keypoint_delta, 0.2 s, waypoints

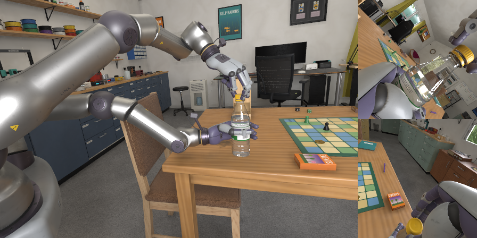R 189 129 681, 27 95 14, 46 0 -89, 32, tips 17 27 137, 25 76 138, 5 75 138, -11 28 71. L 219 251 647, 74 -5 -67, -68 -1 -74, 8, tips 17 -42 133, 25 -73 136, 5 -60 134, -13 -68 132. Camera 1099, -3 28 96, 99 10 0

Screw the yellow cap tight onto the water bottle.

R505500493473500517509500511t500494500i501507500m500507500r500501512 L500502501505500505494500493t500484494i502504499m500504498r499503499
